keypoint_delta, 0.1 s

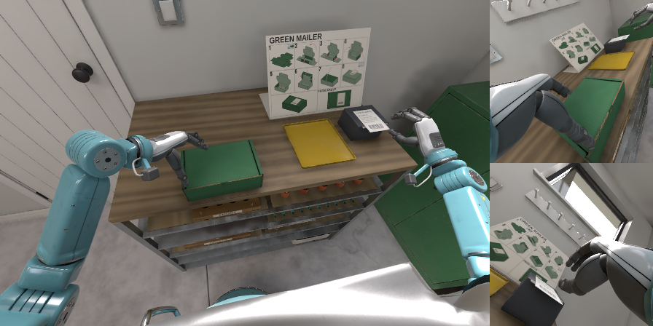R 470 413 468, -18 46 87, -8 -89 46, 30, tips 15 24 124, 21 69 125, 4 69 125. L -133 413 318, 36 93 5, -33 18 -93, 96, tips 15 11 123, 21 -102 125, 4 -105 125. Base. Camera 546, 0 79 61, 100 0 0

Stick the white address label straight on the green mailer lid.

R503501500502495503502503499t500500500i500500500m500500500 L500501500500500500500500500t500499500i500498500m500500500 B500500500
